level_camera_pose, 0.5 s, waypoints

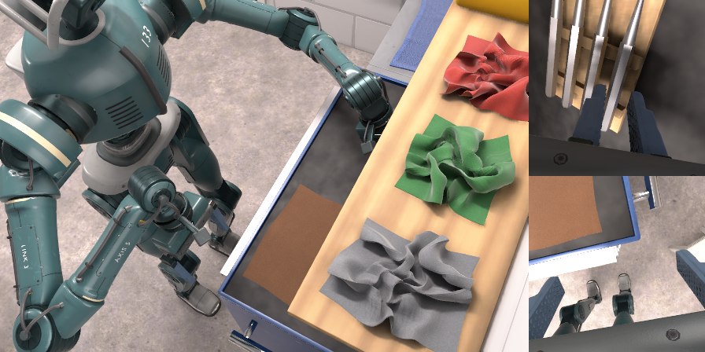R -219 897 365, 22 96 -15, -50 -2 -87, 110. L 192 985 599, 44 87 -24, -75 50 44, 22. Base. Camera 1417, -10 86 50, 99 12 0
R445724341522596485450498413110 L548746400544587476425550544022 B500500500

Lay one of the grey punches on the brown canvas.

L549749399
